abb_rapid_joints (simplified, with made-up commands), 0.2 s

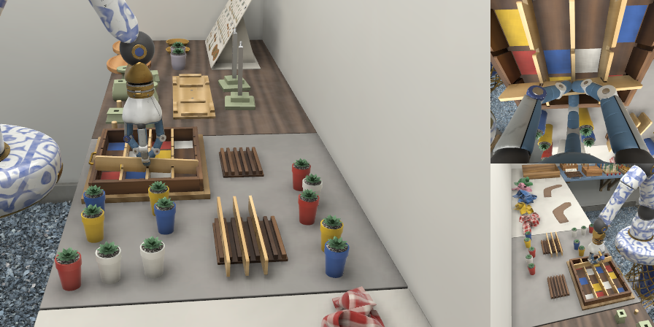R joints -33 27 -17 126 9 28 42, 410 101 69, 2 -5 -100, 85 -53 4, 6, tips 0 -9 146, 8 3 144, -12 10 147. Torso joints 542. Base. Camera 474 -1111 639, 12 89 -44, 99 -13 2
MoveAbsJ [-32.8,26.8,-16.6,126.4,9.2,27.9,41.9], v10, fine, tool0;
g_MoveTo 6.4;
Set_thumb [0.0,-9.3,145.9];
Set_index [8.1,3.1,144.3];
Set_middle [-12.0,9.9,147.1];
Set_torso [542.0];
Set_base [0.0,0.0,0.0];

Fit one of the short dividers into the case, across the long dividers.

MoveAbsJ [-32.2,24.5,-17.2,125.7,8.0,31.2,40.5], v100, fine, tool0;
g_MoveTo 18.0;
Set_thumb [0.0,-19.3,145.9];
Set_index [16.1,8.1,145.3];
Set_middle [-19.0,12.9,146.1];
Set_base [0.2,0.2,0.0];
